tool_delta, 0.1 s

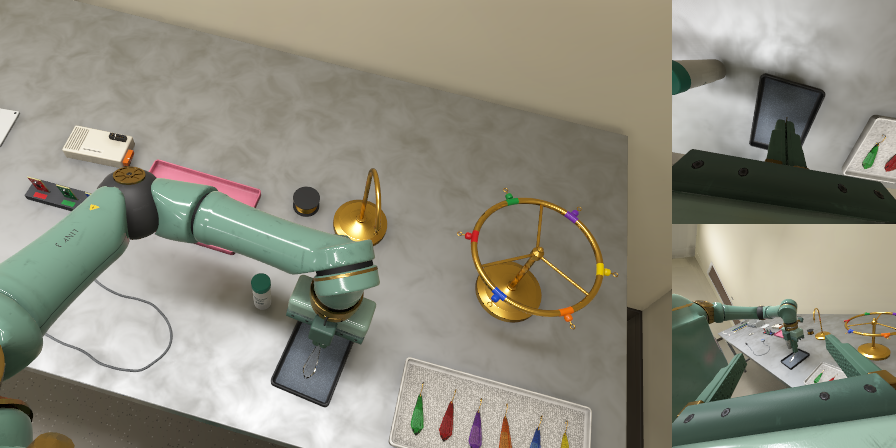R 254 604 -2, -57 7 82, 82 7 56, 110. L 38 843 302, -8 99 -7, 94 5 -33, 0. Camera 897, 6 86 51, 100 -7 0

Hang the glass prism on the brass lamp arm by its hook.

R500500500 L494500486503517495499
